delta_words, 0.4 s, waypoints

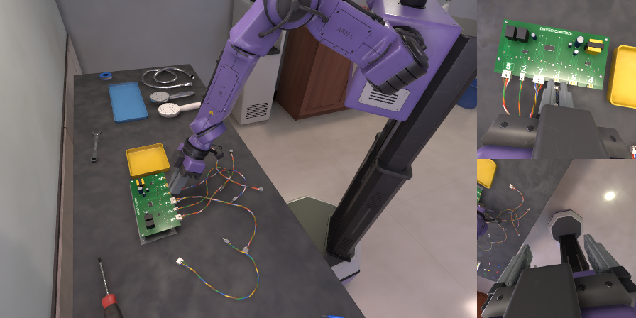R 98 177 846, 0 100 0, 36 0 93, 94. L -134 579 489, -43 87 -26, -41 7 91, 9. Camera 1421, 6 68 73, 100 -8 0

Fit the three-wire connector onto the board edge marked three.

R right 0 L left 7 down 1 near 3 tipleft 1 close 9
